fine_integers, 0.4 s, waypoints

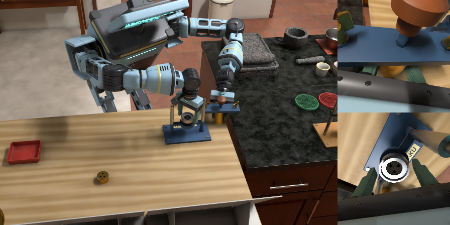R 566 -8 108, 0 -1 -100, -96 -29 1, 74. L 596 161 40, 60 -63 -49, -73 -68 -1, 47. Base. Camera 1491 -806 1240, -59 44 -67, 59 81 2
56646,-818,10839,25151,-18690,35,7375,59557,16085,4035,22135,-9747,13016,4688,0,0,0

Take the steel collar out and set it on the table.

56530,-891,10927,25158,-18696,55,3375,59425,16106,4397,22090,-9738,13076,3694,0,14,5
